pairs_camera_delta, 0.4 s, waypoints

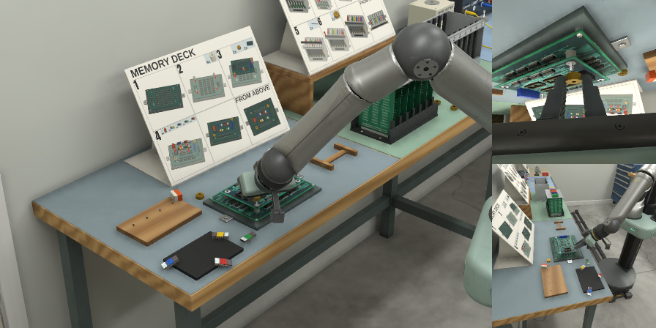R 24 67 1822, -20 30 93, -96 16 -25, 19. Base. Camera 1004, -2 -88 -48

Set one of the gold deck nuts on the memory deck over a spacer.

position x=+2 y=+8 z=+3 grip=-18 | base forward=+0 left=+0 turn_left=+0.0
